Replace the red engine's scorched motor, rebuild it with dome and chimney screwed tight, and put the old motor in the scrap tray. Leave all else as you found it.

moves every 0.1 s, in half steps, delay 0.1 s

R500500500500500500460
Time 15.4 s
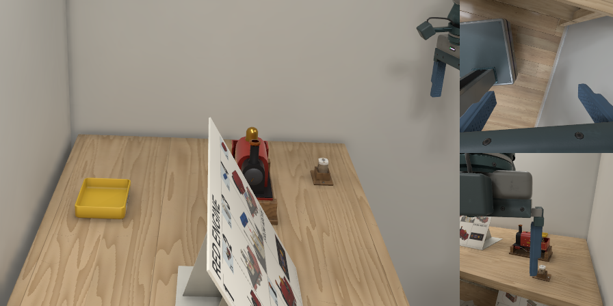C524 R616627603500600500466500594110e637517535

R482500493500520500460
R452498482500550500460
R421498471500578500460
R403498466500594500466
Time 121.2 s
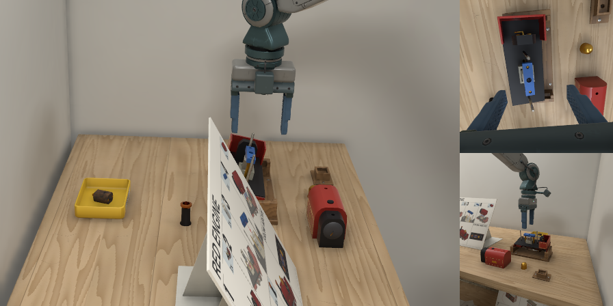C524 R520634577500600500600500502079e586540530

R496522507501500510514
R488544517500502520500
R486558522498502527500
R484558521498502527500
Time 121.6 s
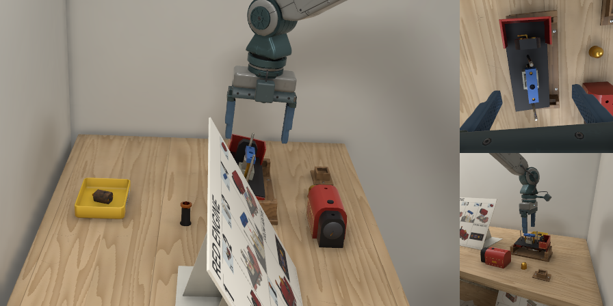C524 R518641580489599500599511501093e587541534

R487554513500502520500
R489548506
R490544501501500504500
R489544500
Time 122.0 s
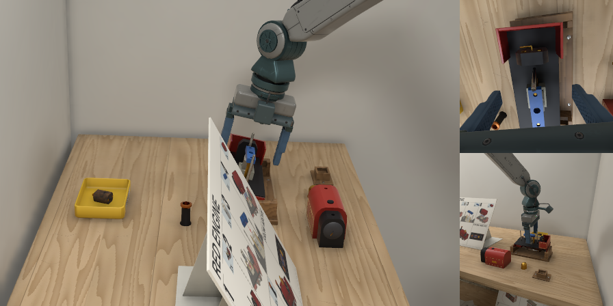C524 R516652582480598500598520500093e586544538

R492542500
R492536500
R496524499
hold
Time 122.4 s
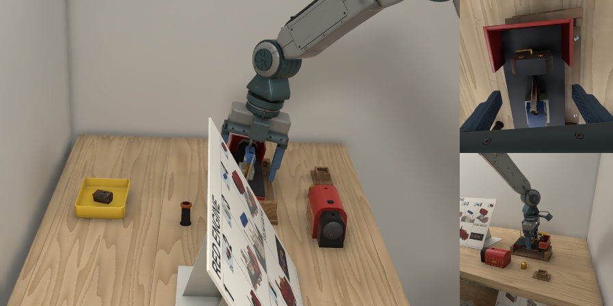C524 R514659581480598500598520500093e583549539

R500500500
R500498500500500500466
hold
hold
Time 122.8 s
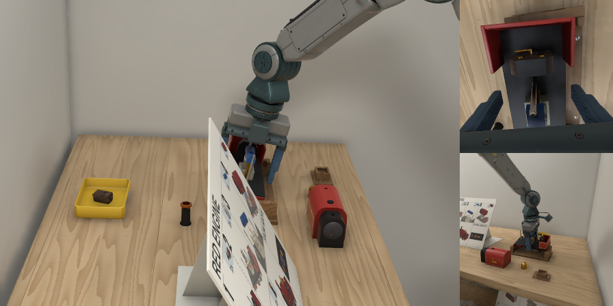C524 R514659581479598500598521500073e583549539

R500500500
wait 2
R501494501
R503490500
R508488500499498499500
R514488500500498497500
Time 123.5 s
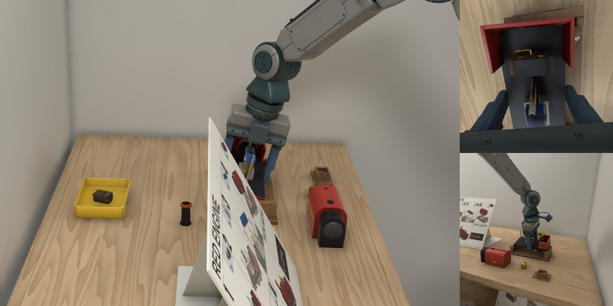C524 R515659581480598500598520500074e583548539

R516490502501498496500
R514494500502498493500
R508496500500500489500
R504500499500500486500
